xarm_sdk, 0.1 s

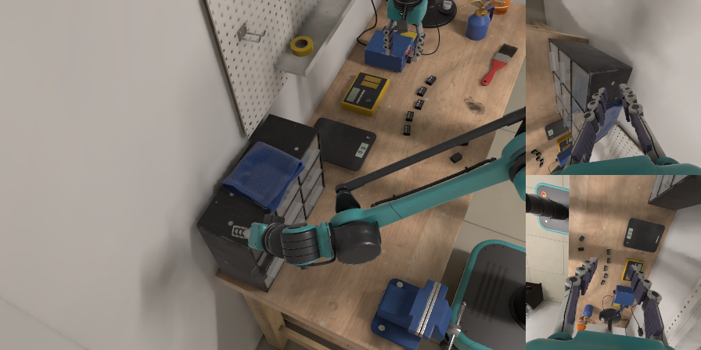R 624 -88 439, 0 0 -100, 100 -1 0, 60. L 772 521 368, 72 -17 -68, 67 45 60, 24. Camera 340 890 1366, 39 -43 -82, -87 -48 -16
right.set_servo_cartesian([623.7, -87.9, 439.4, -179.9, 0.0, 89.4])
right.set_gripper_position(437)
left.set_servo_cartesian([771.9, 520.7, 368.0, 138.6, 25.5, 103.0])
left.set_gripper_position(178)

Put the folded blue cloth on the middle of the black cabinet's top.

right.set_servo_cartesian([623.2, -88.1, 439.7, -179.9, 0.0, 89.4])
left.set_servo_cartesian([738.0, 504.3, 362.3, 128.3, 19.9, 98.0])
left.set_gripper_position(177)
